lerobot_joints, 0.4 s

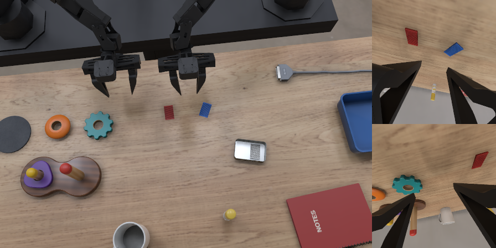R joints 58 20 100 -35 48 79, 386 -114 96, 51 1 -86, 0 100 1, 66. L joints 58 26 91 -35 51 78, 404 83 94, 52 0 -85, 1 100 0, 44. Camera 788 54 894, -34 1 -94, 11 99 -3
{"right_j1.pos": 58.0, "right_j2.pos": 20.0, "right_j3.pos": 100.1, "right_j4.pos": -35.4, "right_j5.pos": 47.8, "right_j6.pos": 79.4, "right_grip.pos": 100, "left_j1.pos": 58.5, "left_j2.pos": 26.1, "left_j3.pos": 90.7, "left_j4.pos": -35.0, "left_j5.pos": 50.9, "left_j6.pos": 77.6, "left_grip.pos": 66}

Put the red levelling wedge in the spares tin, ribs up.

{"right_j1.pos": 55.5, "right_j2.pos": 7.1, "right_j3.pos": 113.9, "right_j4.pos": -35.7, "right_j5.pos": 45.8, "right_j6.pos": 78.0, "right_grip.pos": 100, "left_j1.pos": 60.1, "left_j2.pos": 40.0, "left_j3.pos": 72.5, "left_j4.pos": -33.3, "left_j5.pos": 55.3, "left_j6.pos": 76.0, "left_grip.pos": 66}
